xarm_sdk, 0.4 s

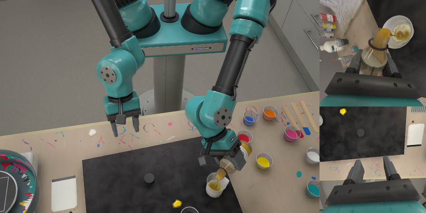R 659 -209 199, 38 3 -93, 21 -98 5, 52. L 767 99 129, 53 46 -72, -44 -57 -69, 50. Camera 1159 -149 957, -60 5 -80, 9 100 0
right.set_servo_cartesian([659.3, -209.1, 199.4, 176.8, -22.0, 13.2])
right.set_gripper_position(467)
left.set_servo_cartesian([766.9, 99.1, 129.4, -136.0, -5.6, -43.4])
left.set_gripper_position(452)

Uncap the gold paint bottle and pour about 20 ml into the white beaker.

right.set_servo_cartesian([659.2, -209.1, 199.5, 176.7, -22.0, 13.2])
left.set_servo_cartesian([768.1, 98.1, 133.4, -136.8, -17.7, -43.2])
left.set_gripper_position(394)
